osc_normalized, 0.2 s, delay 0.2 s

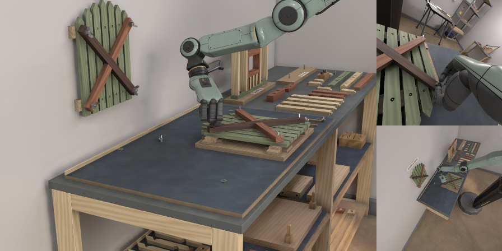R 622 139 78, 0 0 -100, -70 72 0, 5, tips 22 39 129, 24 74 130, 8 52 89, -13 48 79. Base. Camera -33 1626 580, 43 -86 -29, -90 -44 -2

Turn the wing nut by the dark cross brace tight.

[0.002, 0.002, -0.002, 0.000, 0.001, -0.068, 0.92, 0.000, 0.000, 0.000, 0.000, 0.000, 0.000, 0.000, 0.000, 0.000, 0.000, 0.000, 0.000, 0.000, 0.000, 0.000]
